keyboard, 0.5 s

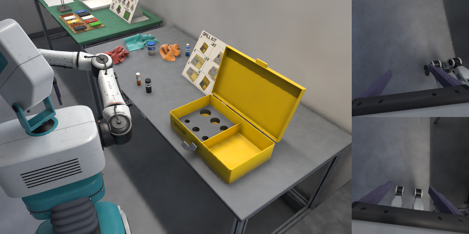R -604 808 1026, 0 100 0, 93 0 38, 128. L -966 803 776, 0 100 0, 93 0 38, 128. Base. Camera 994, -1 65 76, 100 1 0

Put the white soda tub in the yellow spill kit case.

B 159 0 0.1
